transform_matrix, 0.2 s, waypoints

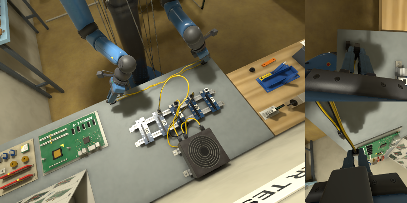R 356 -269 86, 9 -62 -78, 98 -9 18, 15. L 354 288 88, 7 51 -86, 99 -14 0, 15. Base. Camera 762 -170 777, -39 11 -91, 41 91 -7
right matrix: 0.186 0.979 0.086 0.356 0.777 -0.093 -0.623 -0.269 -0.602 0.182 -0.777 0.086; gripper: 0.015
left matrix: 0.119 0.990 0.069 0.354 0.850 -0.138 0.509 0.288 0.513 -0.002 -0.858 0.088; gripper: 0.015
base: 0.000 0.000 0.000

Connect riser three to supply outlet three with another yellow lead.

right matrix: 0.382 0.906 0.183 0.344 0.814 -0.236 -0.530 -0.263 -0.437 0.352 -0.828 0.134; gripper: 0.000
left matrix: 0.253 0.959 0.128 0.342 0.833 -0.283 0.475 0.280 0.492 -0.014 -0.871 0.137; gripper: 0.000
